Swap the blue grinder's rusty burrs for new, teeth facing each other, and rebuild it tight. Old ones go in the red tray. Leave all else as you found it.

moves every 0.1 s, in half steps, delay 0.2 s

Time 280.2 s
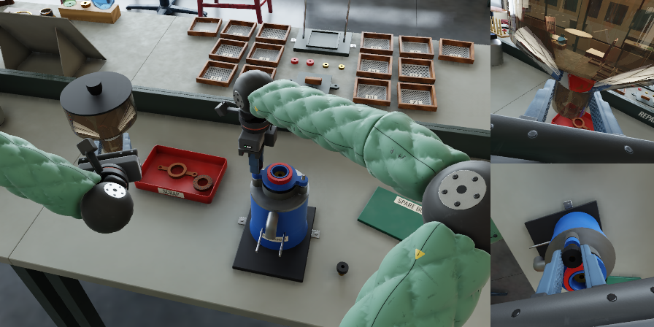C546 R500696435500600500541500591025e562607329 L425661426482516597598500519047e322601391

hold
R500496498500494500512e495508514
R500496498500482500500e497512513
R500496498500446500500
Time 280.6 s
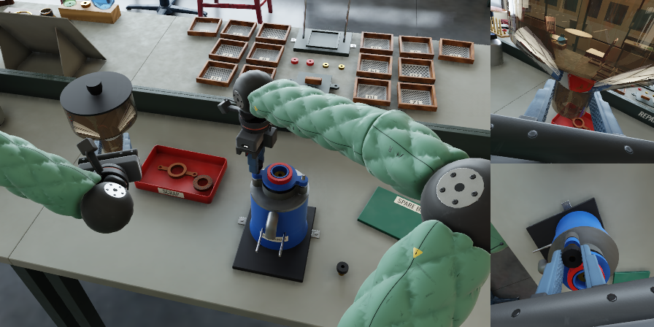C546 R500696435500600500541500591028e562607329 L425661426482516597598500519047e321601391

R501498498500410500500
R501498498500390500500
R501500498500386500500e520550516
R501498498500388500500
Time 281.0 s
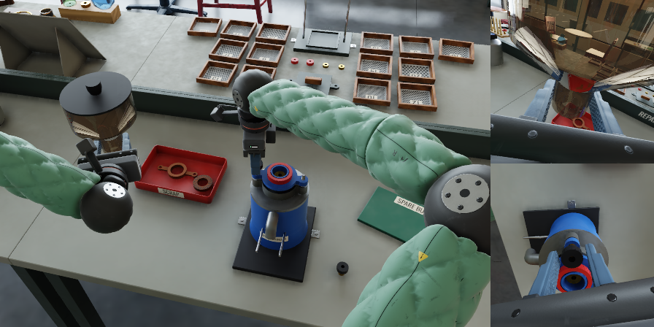C546 R500696435500600500486500599037e565613330 L424661426482516597598500519047e321601391

R499496496500386500500
R499496496500384500500e514544515
R500498498500384502500
R500498498500384500500
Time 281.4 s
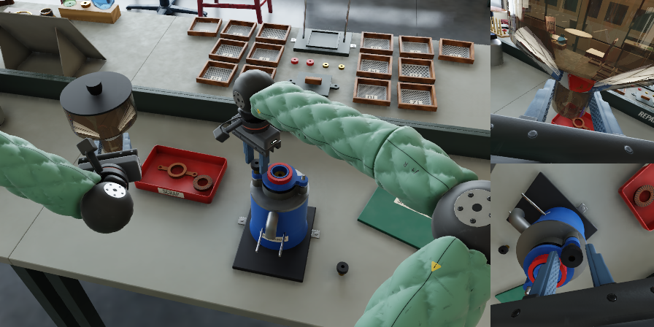C546 R500696435500600500419500559037e570620330 L425661426482516597598500519047e321601391

R500498498500384500500e506540517
R500498498500386500500
R500496498500384500500
R501498496500386500500e506538515
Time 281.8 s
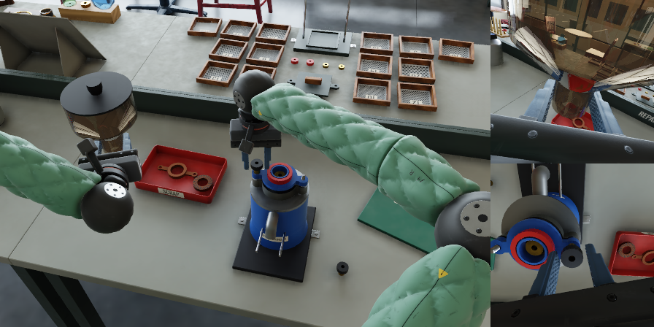C546 R500696435500600500404500471037e572627332 L425661426482516597598500519047e322601391

R501496498500386500500
R500496498500384500500
R500498498500384500500e501534514
R500498498500386500500
